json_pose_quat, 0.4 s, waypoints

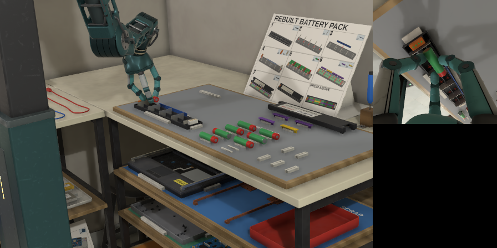R 423 293 60, 24 -7 -97, 47 -86 18, 30, tips 0 -27 153, 14 8 155, -24 14 153. Base. Camera -549 -1343 594, 53 79 -32, 81 -58 -6
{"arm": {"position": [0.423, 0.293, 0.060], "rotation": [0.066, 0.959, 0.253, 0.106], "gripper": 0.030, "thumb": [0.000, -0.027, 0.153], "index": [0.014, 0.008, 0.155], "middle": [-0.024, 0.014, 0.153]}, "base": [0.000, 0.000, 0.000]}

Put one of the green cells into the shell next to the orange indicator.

{"arm": {"position": [0.424, 0.295, 0.056], "rotation": [0.066, 0.959, 0.253, 0.107], "gripper": 0.015, "thumb": [0.000, -0.027, 0.152], "index": [0.004, 0.002, 0.150], "middle": [-0.022, 0.013, 0.153]}, "base": [0.000, 0.000, -0.001]}
